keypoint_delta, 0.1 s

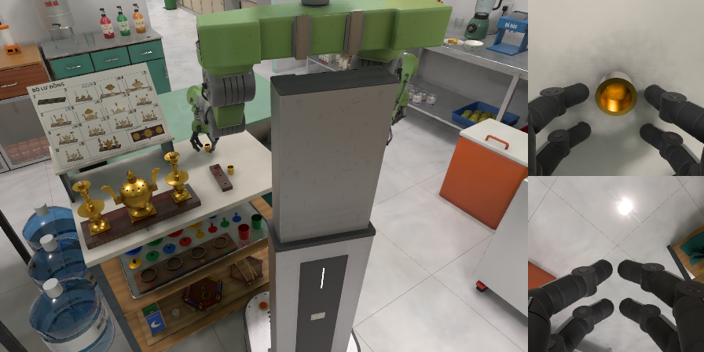R 493 696 1267, 5 97 24, -97 0 23, 3, tips 19 -10 146, 18 10 146, -18 10 147, -18 -10 147. L -288 867 1352, 0 100 0, 97 0 -24, 44, tips 19 30 146, 18 -30 147, -18 -29 147, -18 29 146. Base. Camera 901, -2 61 79, 100 3 0

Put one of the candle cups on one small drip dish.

R500500500505500498496500500t500500500i500500500m500500500r500500500 L500504500504500499495500501t500500500i500500500m500500500r500501500 B500500500
